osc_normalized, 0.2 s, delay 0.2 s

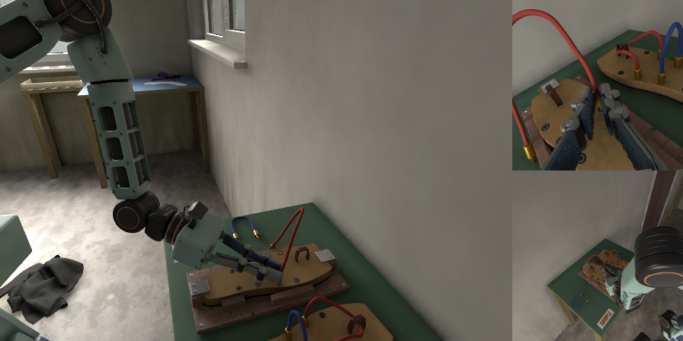R 523 159 823, 91 -24 -35, -26 -97 0, 11. Base. Camera 478 -281 1251, 3 90 -44, 100 -4 0

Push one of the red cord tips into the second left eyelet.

[-0.002, 0.002, 0.000, 0.000, 0.000, 0.000, 1.00, 0.000, 0.000, 0.000]
